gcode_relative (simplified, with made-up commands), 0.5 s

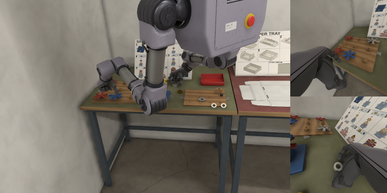R 564 -231 787, -9 40 -91, 99 11 -5, 21, tips 15 22 109, 23 71 110, 5 44 74, -11 40 66, -27 37 59. L 520 233 922, 3 -33 -94, -99 -16 2, 36, tips 15 -11 124, 24 -82 125, 5 -43 74, -11 -40 66, -27 -38 59. Base. Camera -588 647 1494, 77 -43 -47, -53 -84 -10

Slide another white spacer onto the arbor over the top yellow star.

T1 G91 G1 X0.5 Y0.2 Z-8.1 A0.0 B0.0 C0.0 S17.9
T1 M100 (thumb) 0.5 2.9 -0.3
T1 M100 (index) 0.6 -3.7 -0.4
T2 G91 G1 X0.0 Y0.0 Z0.0 A0.0 B0.0 C0.0 S36.2
